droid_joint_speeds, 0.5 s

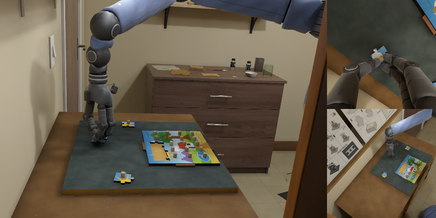R joints 102 22 -118 82 -68 14 16, 885 -126 59, 0 1 -100, -69 72 0, 4, tips 0 -14 177, 15 14 178, -15 10 178. Torso joints 726. Base. Camera 784 990 510, -10 -95 -30, -99 8 7

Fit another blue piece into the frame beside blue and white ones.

[0.10, 0.14, 0.05, 0.50, -0.03, -0.12, 0.24, 0.99, 0.000, 0.000, 0.000, 0.000, 0.000, 0.000, 0.000, 0.000, 0.000, -0.001, 0.000, 0.000, 0.000]
